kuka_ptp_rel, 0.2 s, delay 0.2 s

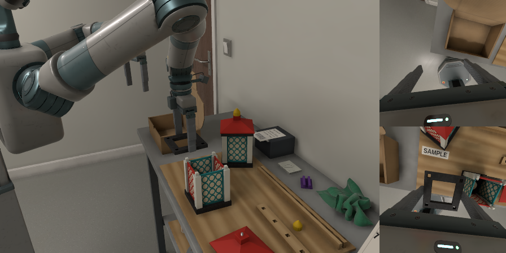R joints -36 129 23 134 -79 55 79, 436 -335 161, 1 0 -100, -31 -95 0, 113. L joints 96 33 -82 112 -81 99 -100, 538 123 238, 0 0 -100, 0 -100 0, 128. Torso joints 701. Base. Camera -146 -1098 633, 57 72 -40, 77 -64 -5

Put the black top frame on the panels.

R: PTP_REL {A1 8.36, A2 -6.66, A3 -5.40, A4 -1.65, A5 -0.94, A6 6.46, A7 -4.95}
R: GRIP(102.7)
